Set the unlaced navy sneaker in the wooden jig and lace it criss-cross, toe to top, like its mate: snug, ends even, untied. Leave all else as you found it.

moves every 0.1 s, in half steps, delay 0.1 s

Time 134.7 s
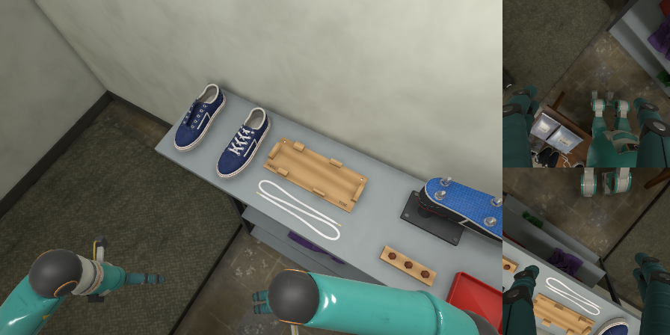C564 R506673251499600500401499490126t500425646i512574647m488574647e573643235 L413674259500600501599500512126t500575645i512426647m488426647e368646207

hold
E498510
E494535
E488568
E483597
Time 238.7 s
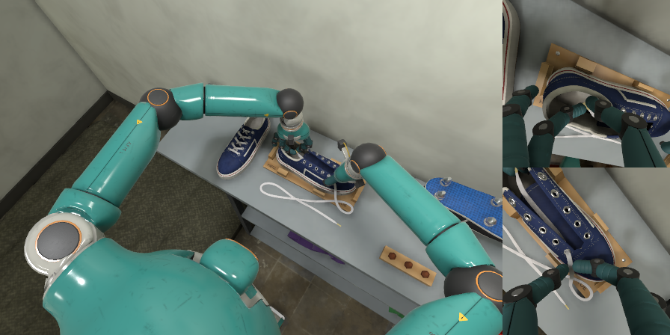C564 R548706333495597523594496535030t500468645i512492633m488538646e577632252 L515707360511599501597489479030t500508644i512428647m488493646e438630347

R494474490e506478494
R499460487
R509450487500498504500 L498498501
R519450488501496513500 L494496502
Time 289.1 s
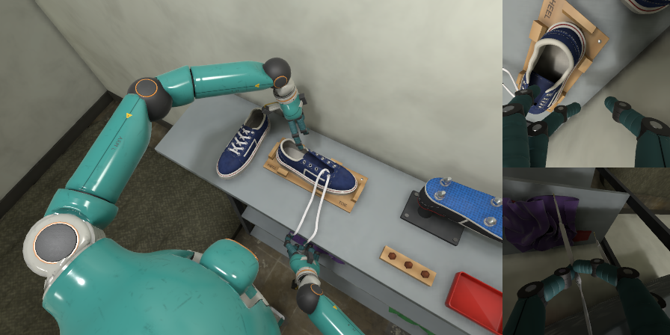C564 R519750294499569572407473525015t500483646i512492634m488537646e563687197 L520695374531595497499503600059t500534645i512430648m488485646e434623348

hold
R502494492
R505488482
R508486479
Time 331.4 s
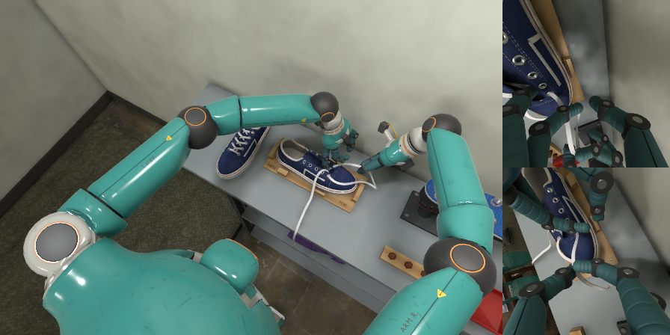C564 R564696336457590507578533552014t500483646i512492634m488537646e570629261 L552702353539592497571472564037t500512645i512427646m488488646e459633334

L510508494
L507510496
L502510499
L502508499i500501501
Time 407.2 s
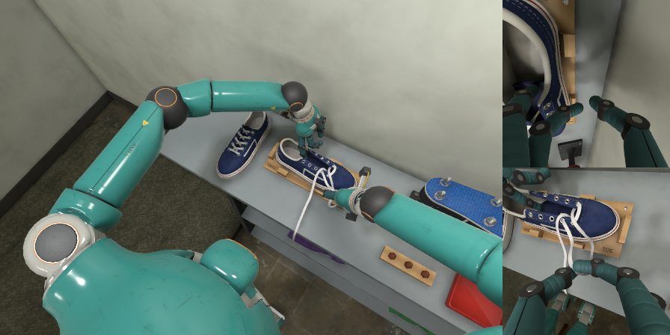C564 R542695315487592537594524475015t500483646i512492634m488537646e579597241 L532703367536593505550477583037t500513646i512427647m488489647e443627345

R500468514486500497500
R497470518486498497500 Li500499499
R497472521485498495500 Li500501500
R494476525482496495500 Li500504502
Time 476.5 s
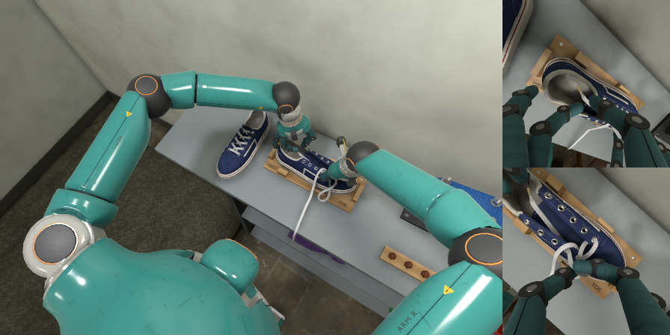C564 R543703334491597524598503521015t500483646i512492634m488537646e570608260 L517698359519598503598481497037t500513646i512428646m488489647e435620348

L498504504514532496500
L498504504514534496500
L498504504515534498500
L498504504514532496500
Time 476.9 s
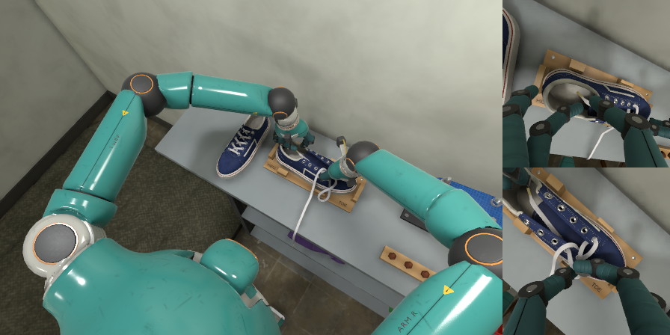C564 R543703334491597525598503521015t500483646i512492634m488537646e570608260 L517699360523597509593480470037t500513646i512428646m488489647e432620349

L498508504514530496500
L498514504512524497500
L498522501506514498500e500504500
L500528500502506499500
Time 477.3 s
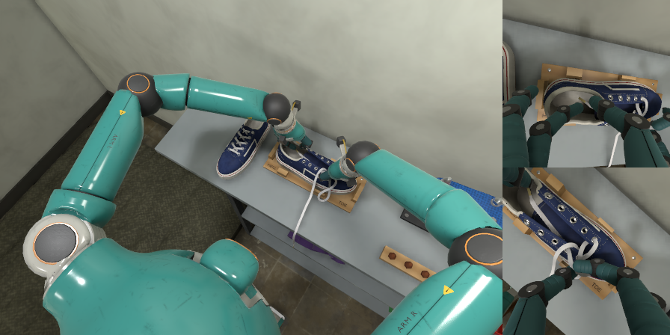C564 R543703334491597525598503521015t500483646i512492634m488537646e570608260 L516702360527595513586482453037t500513646i512428646m488489647e430621349

L502526499
L499524498
R498500501 L500514500
L501510502
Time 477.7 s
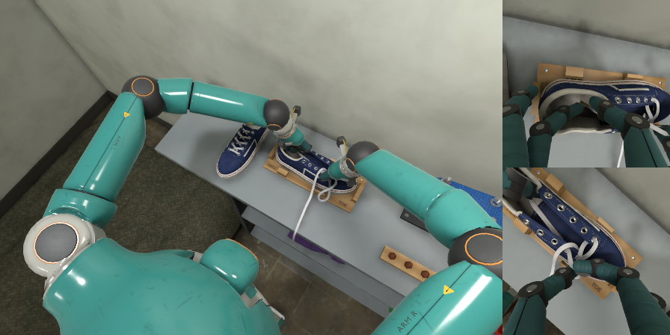C564 R543703334491597524598503521015t500483646i512492634m488537646e570609260 L516706360527595512586482452037t500513646i512428646m488489647e431623349

hold
hold
hold
Lt500500499
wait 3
Lt500495500m500505499
hold
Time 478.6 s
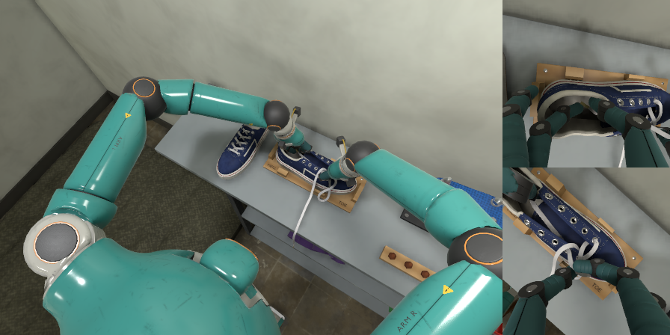C564 R543703334491597525598503521015t500483646i512492634m488537646e569609260 L516707360527595512586481452037t500512645i512428646m488489647e431624349

hold
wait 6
Rt500496499
hold
Rt500496499
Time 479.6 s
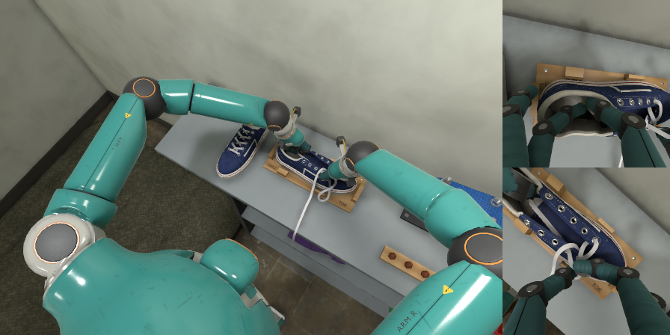C564 R543703334491597525598503521016t500482645i512492633m488537646e569609260 L516707360527595512586482452030t500508645i512428646m488493646e431624349

Rt500494500
Rt500493500
Rt500493500
Rt500493500
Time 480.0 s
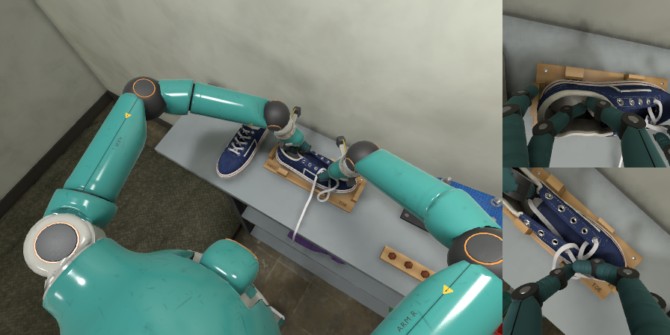C564 R543703334491597525598503521023t500475645i512492633m488537646e569609260 L516707360527595512586482452030t500508645i512428646m488493646e431624349

Rt500494500
hold
hold
hold
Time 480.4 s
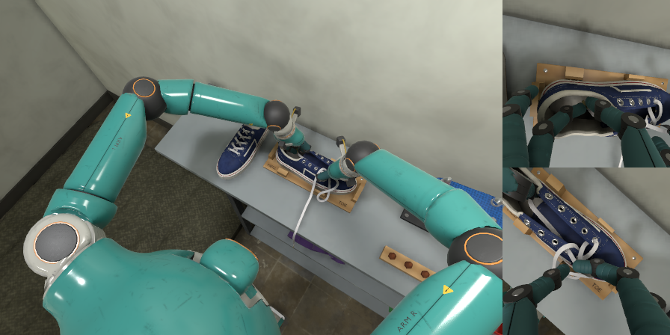C564 R543703334491597525598503521030t500468645i512492633m488537646e569609260 L516707360527595512586482452030t500508645i512428646m488493646e431624349

hold
R499496498
R495490496
R495478492
R497466488
R509458487500498504500 L497498499
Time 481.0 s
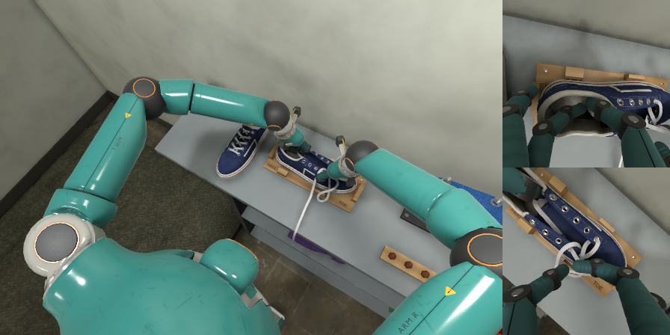C564 R542700333492597525598503521030t500468645i512492633m488537646e570605258 L516707360527595512586481452030t500508645i512428646m488493646e431624349

R518458491501496513500 L494496502
R530472495502496522500 L489492502
R534484502504494528500 L488486503
R535490504503492531500 L489480505
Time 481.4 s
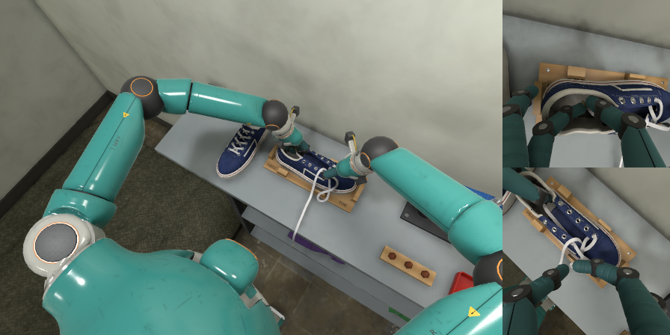C564 R547693331480595526596514523030t500468645i512492633m488537646e577608250 L515706361527595513586482452030t500508645i512428646m488493646e429622350

R531492504504492533500 L489476505
R525496503504494526500 L487472506
R518498503504496517500 L488470508
R508498502503498508500 L488474508
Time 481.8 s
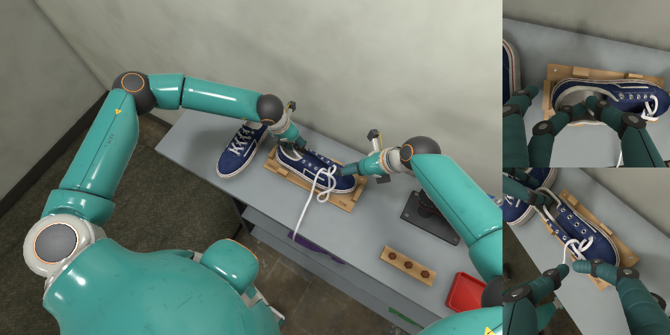C564 R552691332460588527590532529030t500468645i512492633m488537646e581617246 L512700362528595513586481452030t500508645i512428646m488493646e426619350

L492484505
L497492502
hold
L500500500
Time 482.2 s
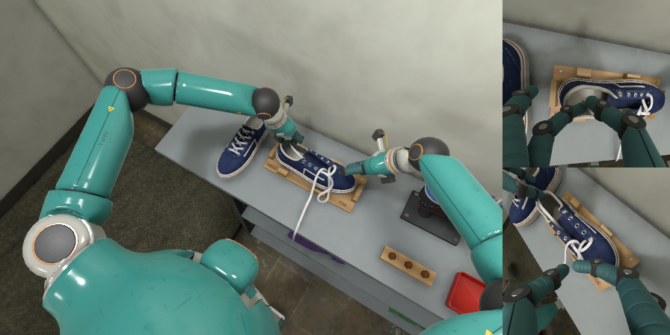C564 R553691332458587527589534530030t500468645i512492633m488537646e581618246 L511697363528595512586481452030t500508645i512428646m488493646e424617351

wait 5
L495490503499500503500
L488478510499498503500
L481462519500496507500
L476450525497494514500
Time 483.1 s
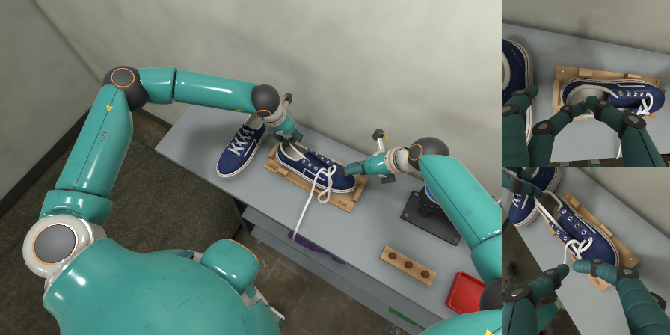C564 R553691332458587527589534530030t500468645i512492633m488537646e581618246 L509694364526596513587483453030t500508645i512428646m488493646e423615351

L474440533497490521500
R500500500 L471434537497486525500
L471432537498486527500
L471432537498486527500
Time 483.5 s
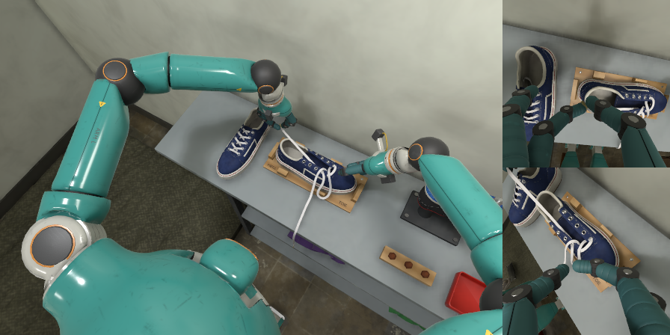C564 R553691332458587527589534529030t500468645i512492633m488537646e581618246 L503681371509599512592496461030t500508645i512428646m488493646e426607349

L473436536498486527500
L474438533500488526500
L476446529501490521500
L478456526501492516500
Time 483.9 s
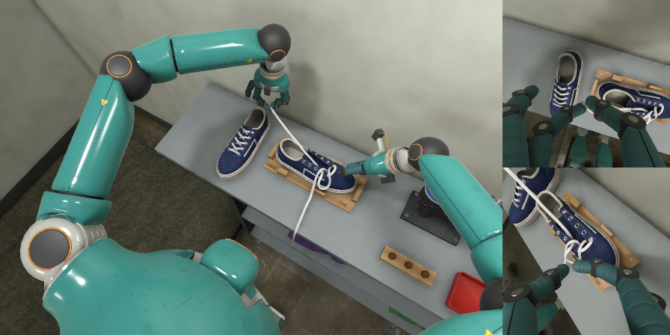C564 R553691332458587527589534529030t500468645i512492633m488537646e581618246 L496667379490599511594513470030t500508645i512428646m488493646e433602346

L481470522
L485478517500498504500
L485484514
L489486512
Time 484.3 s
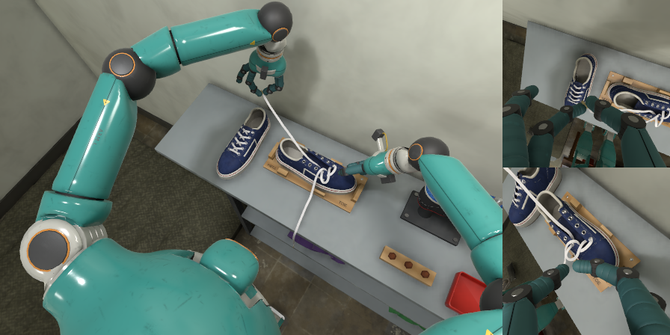C564 R553691332458587527589534530030t500468645i512492633m488537646e581618246 L492661383483598510594519473030t500508645i512428646m488493646e434600345

L492490510
L494494506
hold
hold
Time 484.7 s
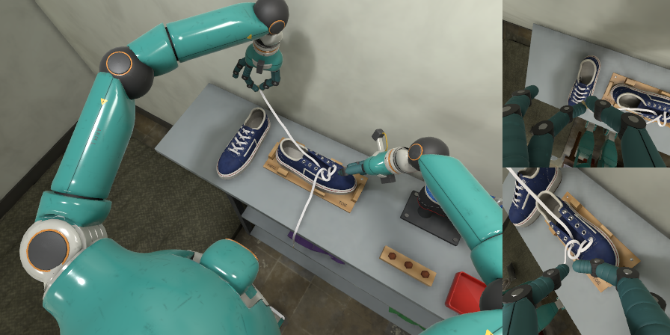C564 R553691332458587527589534530030t500468645i512492633m488537646e581618246 L490659385483598510594519473030t500508645i512428646m488493646e434600345

hold
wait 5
L494494506
L489486512
L485480517
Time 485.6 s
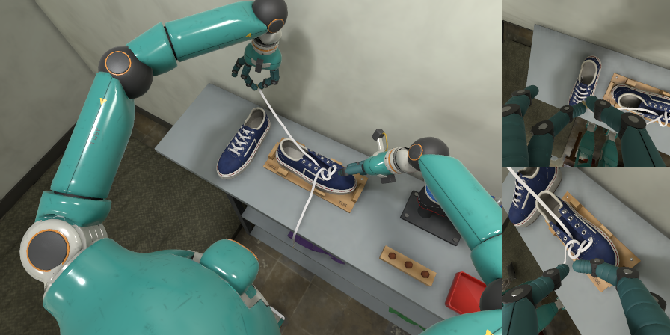C564 R553691332458587527589534530030t500468645i512492633m488537646e581618246 L489657386483598511594519473030t500508645i512428646m488493646e433599345

L481478519
L480478517
L482480516
L485484514
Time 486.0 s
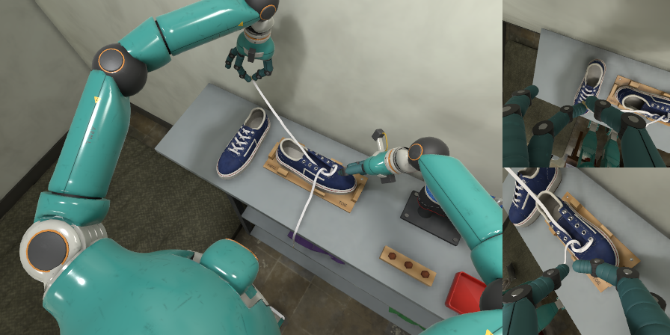C564 R553691332458587527589534530030t500468645i512492633m488537646e581618246 L485653390483598511594519473030t500508645i512428646m488493646e431598345

L489488512
L492490510
L494494506
hold
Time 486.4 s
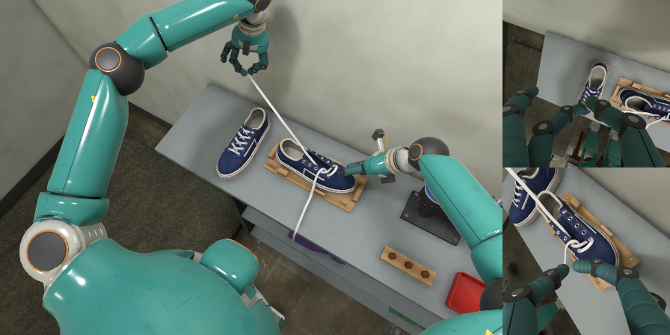C564 R553691332458587527589534530030t500468645i512492633m488537646e581618246 L483651392483598511594519473030t500508645i512428646m488493646e430597345

hold
L500500500
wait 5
L498498501
L498496504
L496494505
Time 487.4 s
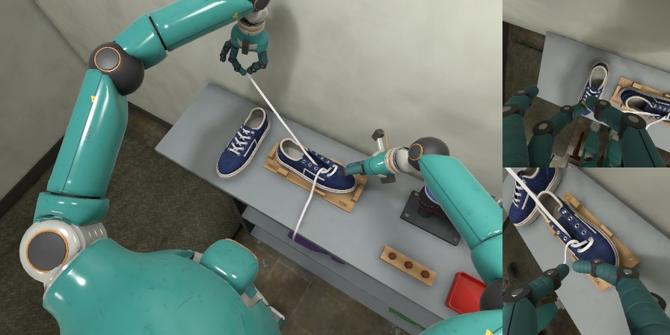C564 R553691332458587527589534530030t500468645i512492633m488537646e581618246 L483650392483598511594519473030t500508645i512428646m488493646e430597345

L497496502
L497498502
hold
hold
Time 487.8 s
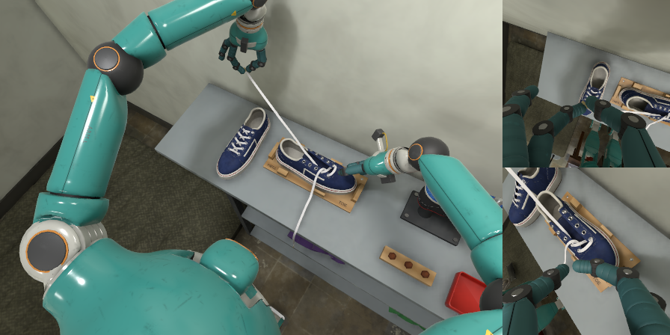C564 R553691332458587527589534530030t500468645i512492633m488537646e581618246 L482650393483598511594519473030t500508645i512428646m488493646e430597345

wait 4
R500500486e504488491 L505494490502496499500
R500498469 L512486478504492495500
R502494444 L520474461509484492500
R502494421 L528468447511478488500e483462492
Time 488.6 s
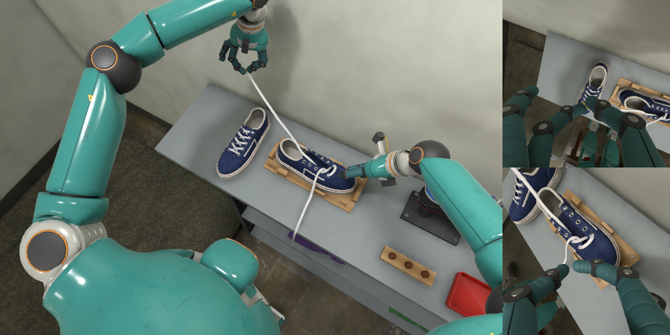C564 R553690328458587527589534530030t500468645i512492633m488537646e583615240 L484648390485598512596517477030t500508645i512428646m488493646e428594345

R503494404 L535462435513474487500
R503494396 L538458429515470486500
R503494401500496500500 L539456428514470484500
R502494411502492499500 L539456428514470484500
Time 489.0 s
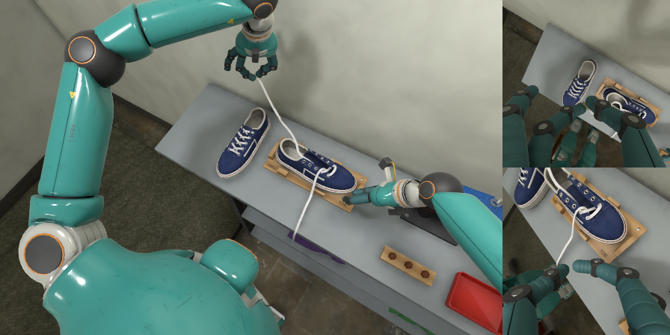C564 R553689307458587528589533530030t500468645i512492633m488537646e588610221 L492639376492598520600509499030t500508645i512428646m488493646e426585341

R505498430505486497500e505486437 L538460429514468484500
R505500449508478495500 L535464425511468484500
R505502466512472492500 L531474426507470481500
R507502477513468491500 L527480423504470481500
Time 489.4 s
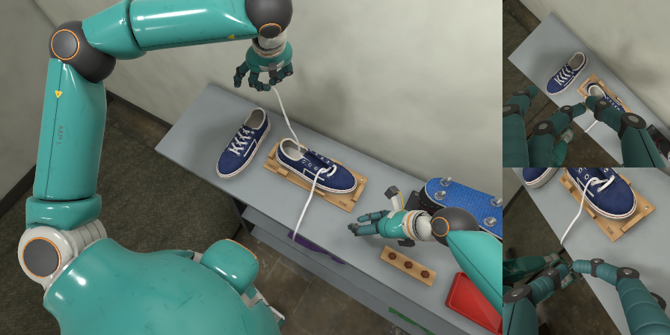C564 R554689293458587527586528542030t500468645i512492633m488537646e589609209 L500631360498596528597495522030t500508645i512428646m488493646e427578337

R507504481515466490500 L523490424502468480500
R505504482516466492500 L522494422499470477500
R505504482516466492500 L519496422499470477500
R507504481515466490500 L517498423498470478500e503474479
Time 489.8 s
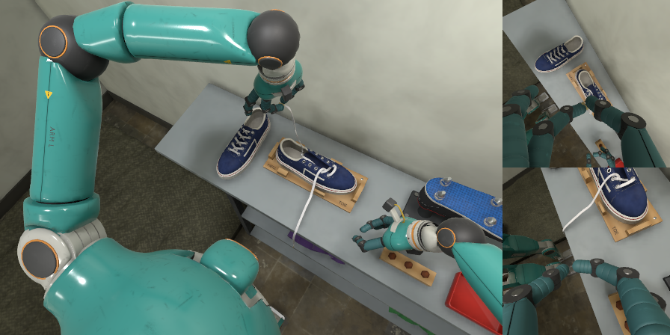C564 R555690289457586526574517565030t500468645i512492633m488537646e589610205 L506628343508595530588479543030t500508645i512428646m488493646e427574334

R507504481515468490500 L517498423498470478500e505474478
R504504481516468492500 L517498425498470478500
R504504481516466492500 L511506431494470483500
R507502481515466490500 L503508441491468487500
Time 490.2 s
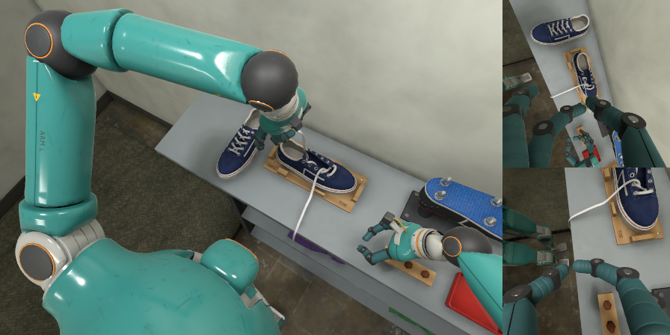C564 R557690284457586526556503583030t500468645i512492633m488537646e589611201 L509628327516594532572467561030t500508645i512428646m488493646e429569330

R507504481515468490500 L492514450487468491500
R505504482515468490500 L483520459483468496500
R504504481515466490500 L477524465482468497500
R504504481515466490500 L477526467482466497500
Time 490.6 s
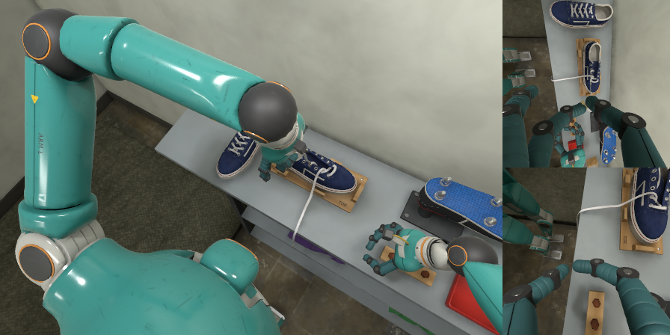C564 R558691280457587525533490594030t500468645i512492633m488537646e589611198 L507632316514596526553470579030t500508645i512428646m488493646e430568329

R507504481516466492500 L477526467482466497500
R507502481516466492500e497494488 L477528467481468500500
R505504482515468490500 L479536471481472503500
R505502482515468490500 L481548477481476503500
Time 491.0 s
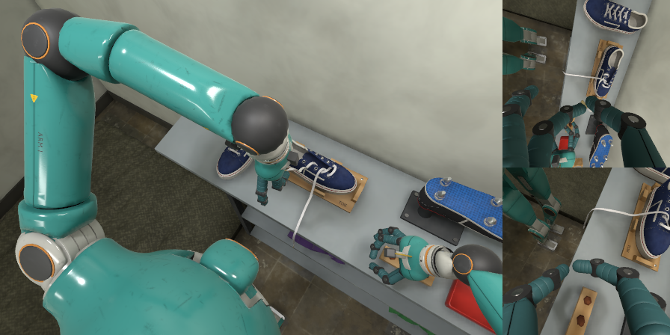C564 R559692276456587524508477597030t500468645i512492633m488537646e588611194 L502638309510598516532482593030t500508645i512428646m488493646e429569330

R506504480515466490500 L480566484479484508500
R504504481516466492500 L482582490477492512500e512540526
R505504482516466492500 L482596495475496513500
R507504481515468490500 L483602496476498515500
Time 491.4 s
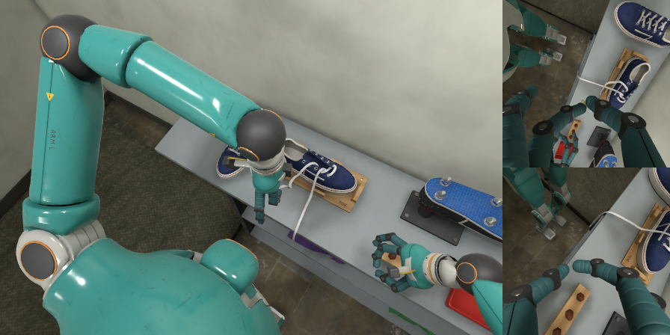C564 R560693272457587524482466592030t500468645i512492633m488537646e587611191 L498653305503600501522499598030t500508645i512428646m488493646e431578335

R504504481515468490500 L485606498476500515500
R505502482515466490500 L485604498478502514500
R507502481515466490500 L483604496481502512500
R506504480515466490500 L484604494485500510500
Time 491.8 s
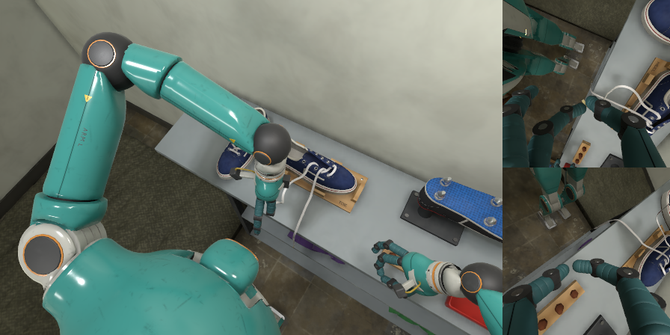C564 R562693268457588523457458580030t500468645i512492633m488537646e587610187 L494676304491598484521518596030t500508645i512428646m488493646e436594342

R504504481516466492500 L489604490490500506500
R505504482516468492500 L490604488
R505504482515468490500 L489604483
R504504481515466490500 L491604482501500497500e528552499
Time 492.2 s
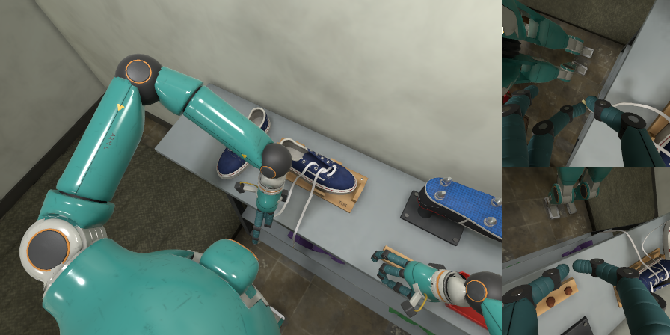C564 R563694264458588522436454561030t500468645i512492633m488537646e586610184 L491699302487597478521525595030t500508645i512428646m488493646e441609344

R506504480515466490500 L492600484502500496500e528552496
R506504480516466492500 L491594487503500498500
R505502482516468492500 L492584488
R505502482515468490500 L495574492
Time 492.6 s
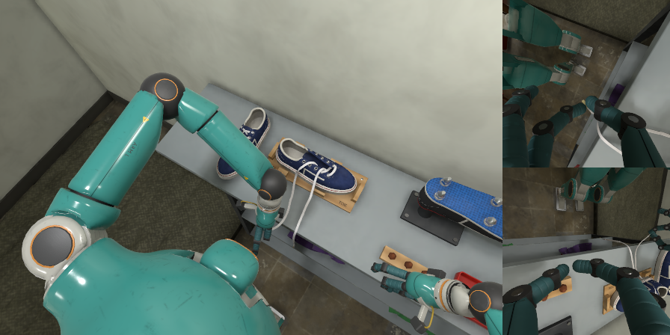C564 R564695260458588522420453537030t500468645i512492633m488537646e584609181 L490720298488597479521523595030t500508645i512428646m488493646e447621343

R504504481513470491500 L496560498
R504504483512472492500 L498546501
R502502489508480495500 L498532501
R502502492505488497500 L500520500502500499500
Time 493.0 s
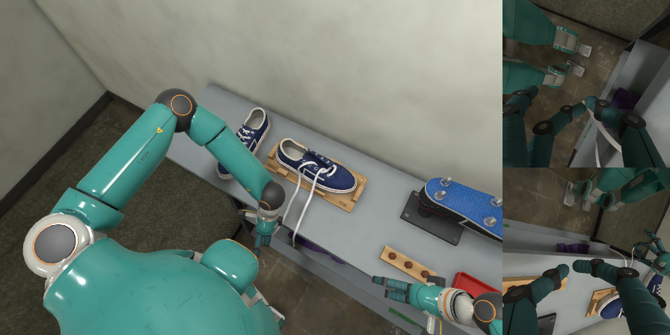C564 R565695256459589521412456514030t500468645i512492633m488537646e583608179 L489732298488597479521523595030t500508645i512428646m488493646e448628342

R501500497503494498500 L500510500
R500500500
hold
hold
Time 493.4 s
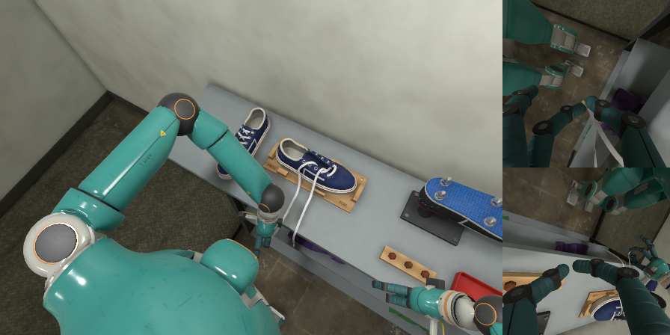C564 R565696255459589522411456510030t500468645i512492633m488537646e583608178 L489734297489597479521523595030t500508645i512428646m488493646e449629342

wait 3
Lt500504499m500496500
hold
Lt500504499m500495500
Lt500504499m500494501
Lt500505499
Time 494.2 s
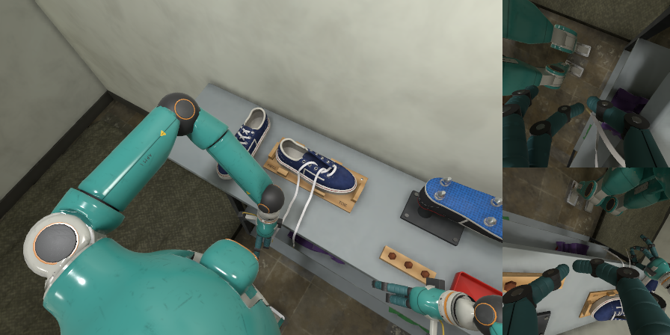C564 R565696255459589522411456510030t500468645i512492633m488537646e583608178 L489734297489597479521523595034t500510644i512428646m488490646e449629342

Lt500505500
Lt500507501
Lt500510503
Lt500511504
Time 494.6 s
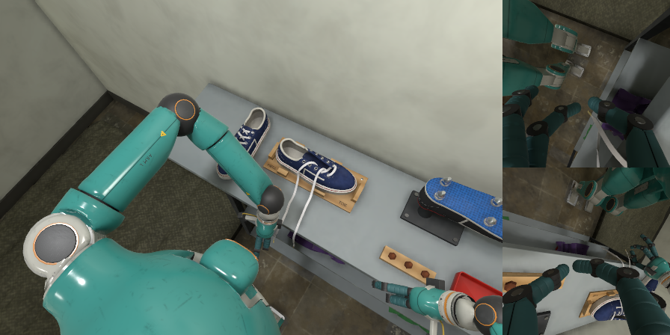C564 R565696255459589522411456510030t500468645i512492633m488537646e583608178 L489735297489597479521523595038t500511643i512428646m488486647e449629342

Lt500512503
Lt500511503
hold
Lt500507500
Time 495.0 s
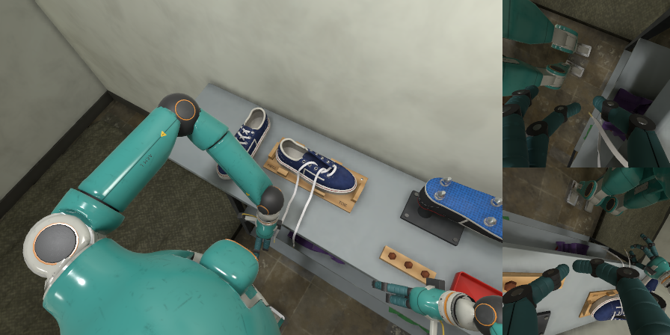C564 R565696255459589522411456510030t500468645i512492633m488537646e583608178 L488735296489597479521523595046t500519646i512428646m488485647e449629342

Lt500504498
hold
L503496512t500504498
L504490514
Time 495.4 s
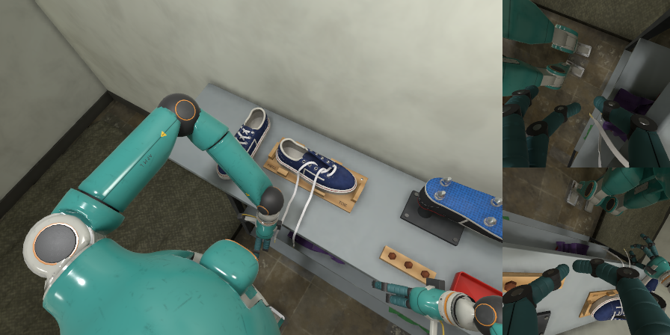C564 R565695255459589522411456510030t500468645i512492633m488537646e583608178 L488735296488597479521523595044t500518644i512428646m488485647e449629342

L508482516t500507500
L509472518t500510502
L509462518t500512503
L502448511t500512502
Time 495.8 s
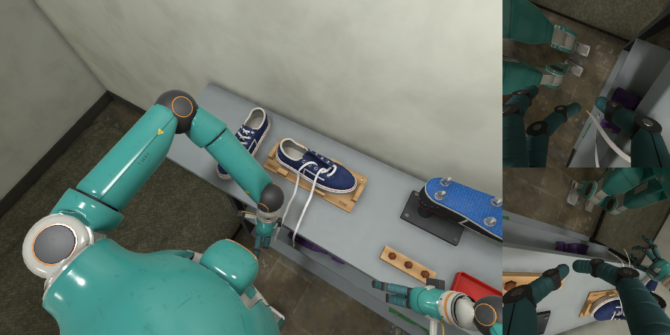C564 R565696255459589522411456510030t500468645i512492633m488537646e583608178 L489730299489597480521522595051t500525644i512428646m488485647e448625343

L499432513t500510501
L497420518499498498500t500506500
L501418528501498497500t500502499
L508420542502498496500t500499499
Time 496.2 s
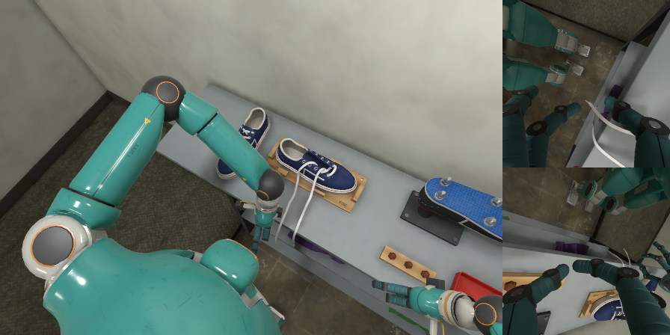C564 R565696255459589522411456510030t500468645i512492633m488537646e583608178 L489717301490597479521522595061t500535646i512428646m488485647e443617345

L514426552503496493500t500499500
L521430563504494491500e461454506
L525440572504492491500
L527450580505492490500
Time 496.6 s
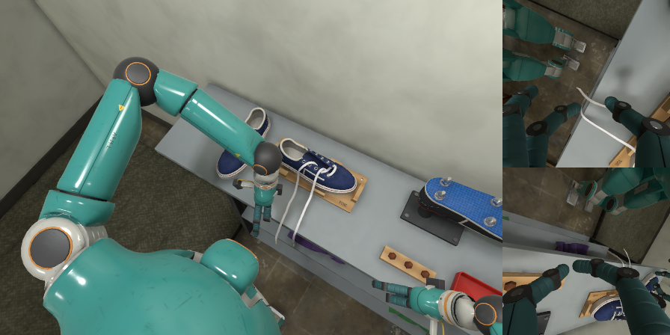C564 R565696255459589522411456510030t500468645i512492633m488537646e583608178 L493699314496598482518518597060t500534646i512428646m488485647e433604347

L529464583506492487500
L530474588506492487500
L529484590506490487500
L531488594505490485500
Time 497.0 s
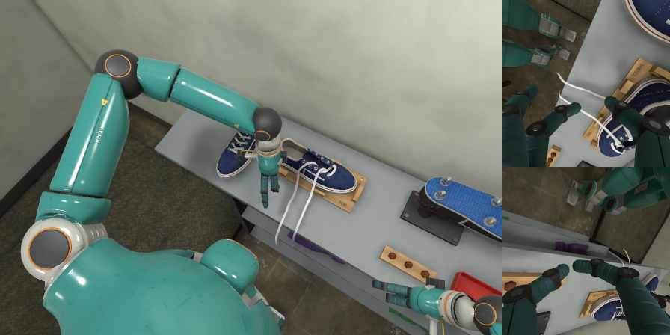C564 R565696255459589522411456510030t500468645i512492633m488537646e583608178 L499692333506599486514513598060t500534646i512428646m488485647e427604348

L534490594506490484500
L533490593506490484500
L533490593505490485500
L533490593505490485500
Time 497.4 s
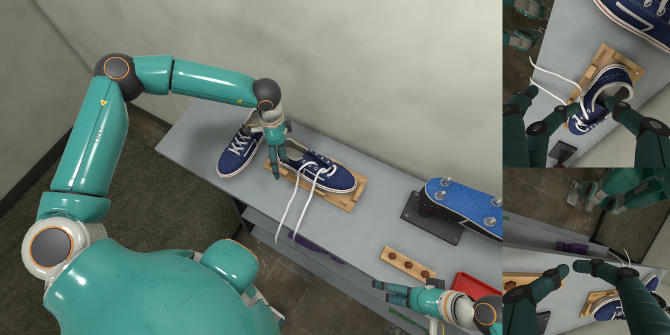C564 R565696255459589522411456510030t500468645i512492633m488537646e583608178 L506690353518598490507509599060t500534646i512428646m488485647e426608349

L531492589505492485500
L528490582505492485500
L521492567504492488500
L516494547505494492500
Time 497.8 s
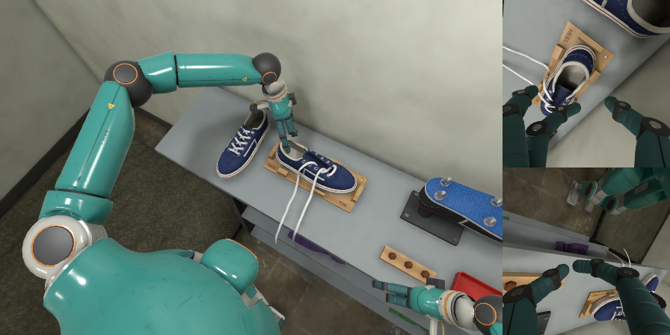C564 R565696255459589522411456510030t500468645i512492633m488537646e583608178 L513687372529596494502506600060t500534646i512428646m488485647e429614349

L511498529
L506498513501500497500
L501500502501500497500
hold
